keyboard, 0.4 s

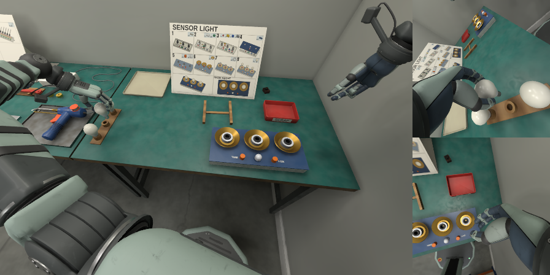R 346 286 352, -67 72 -18, 63 68 37, 15, tips 12 25 104, 20 53 105, 5 53 105, -8 34 56. L -404 442 455, 0 100 1, -99 1 -16, 37, tips 13 -14 104, 20 -64 105, 5 -63 105, -8 -34 51. Base. Head 22 54. Camera 547, 0 81 58, 100 0 0

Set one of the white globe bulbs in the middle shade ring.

L> d90 r7 s16 q4 x15 ring 0 -1 -3
